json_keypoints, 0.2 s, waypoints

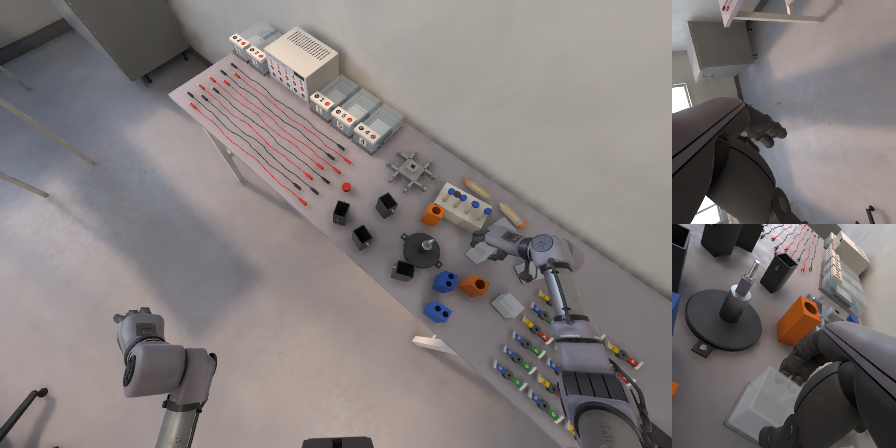R 431 -486 91, 0 0 -100, 77 63 0, 43, tips 15 17 124, 23 74 125, 5 74 125, -12 41 57, -27 38 53. L 189 449 261, -34 69 -64, -94 -21 27, 96, tips 15 12 123, 26 -105 124, 5 -106 125, -16 -106 122, -40 -102 103. Base. Camera 216 -2 916, 36 -1 -93, -3 -100 0
{"right": {"points": [431.1, -485.0, 211.1, 406.7, -505.4, 91.2, 455.3, -465.6, 91.0], "thumb": [14.6, 16.5, 124.1], "index": [22.9, 74.2, 125.3], "middle": [5.0, 74.4, 124.8], "ring": [-11.6, 41.3, 56.8], "little": [-27.3, 38.4, 53.0]}, "left": {"points": [229.9, 365.6, 337.8, 134.4, 436.3, 277.4, 243.2, 460.9, 245.6], "thumb": [15.0, 12.0, 123.1], "index": [25.9, -105.5, 124.4], "middle": [5.0, -106.2, 125.3], "ring": [-16.1, -106.4, 121.7], "little": [-39.7, -102.0, 103.2]}, "base": [0.0, 0.0, 0.000]}

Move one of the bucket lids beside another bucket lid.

{"right": {"points": [391.5, -533.2, 208.6, 372.6, -548.7, 88.7, 410.3, -518.7, 88.5], "thumb": [16.1, 36.1, 120.4], "index": [22.0, 63.7, 123.4], "middle": [5.0, 65.2, 122.5], "ring": [-11.5, 41.3, 56.5], "little": [-27.2, 38.9, 51.9]}, "left": {"points": [230.0, 365.5, 338.1, 134.5, 436.3, 277.8, 243.3, 461.0, 246.0]}}
